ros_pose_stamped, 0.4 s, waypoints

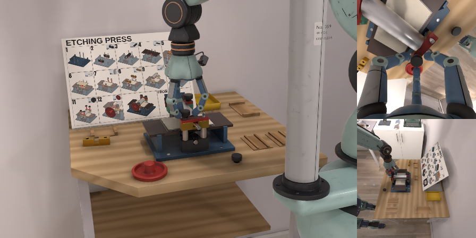R 361 267 129, -1 0 -100, -100 -9 1, 37, tips 0 -27 146, 23 13 146, -23 13 146. Base. Camera -558 561 482, 89 -27 -36, -30 -95 -2
pose: {position: {x: 0.3607, y: 0.2674, z: 0.1293}, orientation: {x: 0.738, y: -0.675, z: -0.001, w: 0.003}}
gripper: {position: 0.0373}
thumb: {thumb_x: 0.0000, thumb_y: -0.0268, thumb_z: 0.1461}
index: {index_x: 0.0231, index_y: 0.0134, index_z: 0.1462}
middle: {middle_x: -0.0228, middle_y: 0.0135, middle_z: 0.1461}
base: {forward: 0.0000, left: 0.0000, turn_left: 0.000}

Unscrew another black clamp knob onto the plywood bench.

pose: {position: {x: 0.3607, y: 0.2675, z: 0.1308}, orientation: {x: 0.345, y: -0.939, z: 0.002, w: 0.003}}
gripper: {position: 0.0376}
thumb: {thumb_x: 0.0000, thumb_y: -0.0266, thumb_z: 0.1469}
index: {index_x: 0.0232, index_y: 0.0136, index_z: 0.1462}
middle: {middle_x: -0.0229, middle_y: 0.0136, middle_z: 0.1461}
base: {forward: 0.0002, left: 0.0001, turn_left: 0.000}
